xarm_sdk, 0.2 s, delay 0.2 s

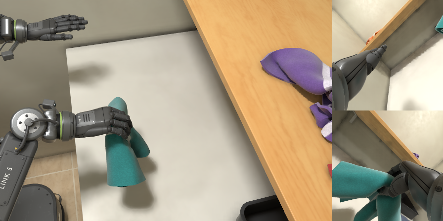R 548 -80 227, 59 0 -81, 81 0 59, 21, tips 13 22 105, 18 56 105, 4 55 106, -10 51 102, -23 52 92. L 447 249 212, 61 -1 -79, -79 0 -61, 25, tips 47 -87 63, 22 -121 81, 3 -129 86, -15 -122 82, -33 -103 71. Base. Camera 529 -493 851, 17 57 -81, 97 -25 4
right.set_servo_cartesian([547.5, -80.2, 226.7, 143.8, 0.1, 89.8])
right.set_gripper_position(224)
right.move_thumb(12.8, 22.1, 104.6)
right.move_index(17.6, 56.3, 105.5)
right.move_middle(3.8, 55.4, 105.6)
right.move_ring(-10.5, 50.9, 102.2)
right.move_little(-23.2, 51.9, 92.1)
left.set_servo_cartesian([446.8, 248.8, 211.9, -142.2, -0.3, -90.1])
left.set_gripper_position(265)
left.move_thumb(47.1, -87.0, 62.7)
left.move_index(22.3, -120.7, 81.2)
left.move_middle(3.3, -129.0, 86.0)
left.move_ring(-14.6, -121.9, 81.6)
left.move_little(-33.1, -103.1, 71.2)
base.move(0.0, 0.0, 0.0)

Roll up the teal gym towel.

right.set_servo_cartesian([520.4, -27.4, 207.6, 143.0, -0.2, 90.3])
right.set_gripper_position(194)
right.move_thumb(12.3, 24.3, 104.1)
right.move_index(17.6, 54.5, 105.2)
right.move_middle(3.9, 54.6, 104.9)
right.move_ring(-10.3, 50.2, 102.1)
right.move_little(-23.1, 52.6, 92.1)
left.set_servo_cartesian([446.7, 248.9, 211.9, -142.2, -0.4, -90.1])
left.move_thumb(47.2, -87.3, 62.9)
left.move_index(22.0, -120.3, 80.9)
left.move_middle(3.3, -129.0, 86.1)
left.move_ring(-15.3, -121.4, 81.9)
left.move_little(-33.0, -102.3, 72.0)
base.move(-0.3, 0.0, 0.0)
